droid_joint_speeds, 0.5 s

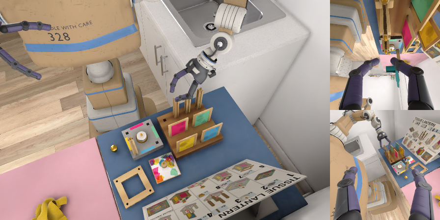R joints 99 47 -43 133 -65 28 -135, 273 -67 429, 8 82 -57, 94 -25 -23, 126, tips 0 -74 146, 0 74 147. L joints 93 83 -91 120 -56 26 -33, 328 289 181, 13 -66 -74, 98 19 0, 25, tips 0 21 146, 0 -21 147. Torso joints 520. Base. Camera 800 174 872, -51 8 -85, 22 98 -4

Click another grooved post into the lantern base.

[0.00, 0.00, 0.00, 0.00, 0.00, 0.00, 0.00, 0.00, 0.000, 0.000, 0.000, 0.000, 0.000, 0.000, -0.17, -0.03, -0.09, -0.09, 0.15, -0.08, -0.14, 0.80, 0.000, 0.000, 0.000, 0.000, 0.000, 0.000, 0.000, 0.000, 0.000, 0.000]
